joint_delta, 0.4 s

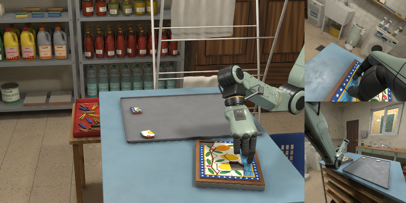R joints -55 22 100 36 -103 -44, 267 497 54, -11 -5 -99, -44 90 0, 9, tips 19 36 149, 20 77 150, 8 52 86, -13 49 80. Torso joints 635. Base. Camera 53 1732 758, 38 -84 -39, -91 -41 1

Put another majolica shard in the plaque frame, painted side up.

R521497542474506578512t500492500i499508500m500500503r500500500
